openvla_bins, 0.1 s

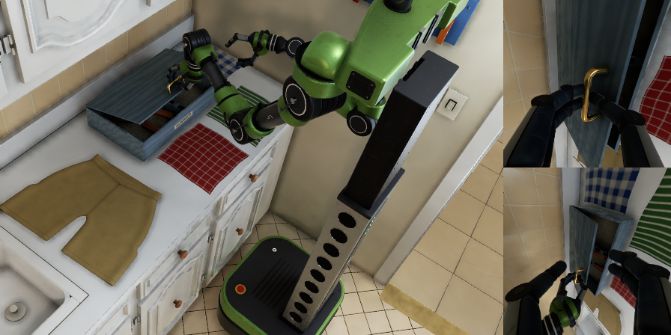R -61 -422 1960, -81 19 56, 52 67 53, 61, tips 0 -39 146, 12 39 147, -12 39 147. L -277 -314 1927, -62 19 76, 56 79 26, 2, tips 0 10 144, 12 -9 146, -12 -9 146. Base. Camera 1539, 15 -62 -77

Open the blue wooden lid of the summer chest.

128 128 128 128 128 128 122 128 128 128 128 128 128 128 128 128 125 122 124 131 126 130 0 128 128 128 128 128 128 128 128 128 128 128 128
